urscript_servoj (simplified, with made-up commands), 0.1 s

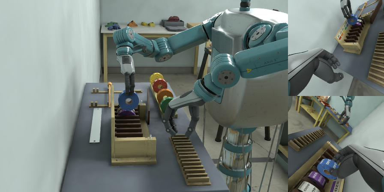R joints 66 8 -51 78 75 -84 -36, 484 32 193, 0 -1 -100, -2 100 -1, 19, tips 15 30 124, 24 64 125, 6 65 125. L joints 43 110 -56 122 110 -33 -22, 350 424 204, 0 0 -100, -88 48 0, 24, tips 15 -27 124, 24 -66 125, 6 -67 126. Torso joints 383. Base. Camera 531 1236 601, -8 -94 -34, -100 8 3
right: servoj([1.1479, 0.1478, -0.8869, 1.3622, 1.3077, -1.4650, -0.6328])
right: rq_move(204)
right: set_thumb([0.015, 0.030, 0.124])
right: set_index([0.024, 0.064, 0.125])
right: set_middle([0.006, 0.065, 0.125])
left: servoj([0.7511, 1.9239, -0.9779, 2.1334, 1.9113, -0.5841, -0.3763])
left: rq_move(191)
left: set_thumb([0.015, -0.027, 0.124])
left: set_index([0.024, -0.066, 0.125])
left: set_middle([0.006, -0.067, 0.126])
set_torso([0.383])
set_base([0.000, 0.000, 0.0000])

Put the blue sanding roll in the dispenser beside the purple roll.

right: servoj([1.1539, 0.1062, -0.8974, 1.2952, 1.2909, -1.4344, -0.6609])
right: rq_move(243)
right: set_thumb([0.016, 0.044, 0.120])
right: set_index([0.023, 0.056, 0.123])
right: set_middle([0.006, 0.057, 0.122])
left: servoj([0.7520, 1.9242, -0.9789, 2.1339, 1.9129, -0.5834, -0.3774])
left: set_thumb([0.015, -0.028, 0.124])
set_base([0.000, 0.000, -0.0001])
